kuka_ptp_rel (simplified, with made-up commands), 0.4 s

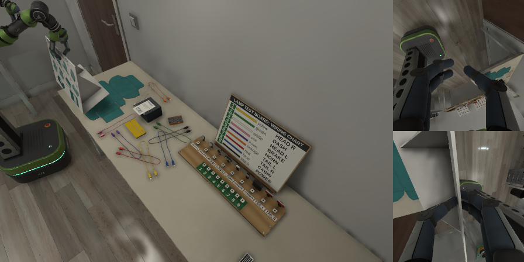R joints 15 23 93 10 -97 154, 565 -350 329, -31 -8 -95, -92 -24 32, 0, tips 0 -8 145, 12 7 146, -12 7 146. L joints 65 -2 97 63 -102 114, 341 438 223, 17 -45 -88, 91 -27 32, 18, tips 0 18 146, 12 -17 146, -12 -17 146. Torso joints 816. Base. Camera 714 -1697 1023, 30 57 -76, 89 -46 1

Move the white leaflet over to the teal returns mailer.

R: PTP_REL {A1 0.05, A2 -1.58, A3 -4.66, A4 -0.06, A5 5.95, A6 -0.95}
L: GRIP(18.6)
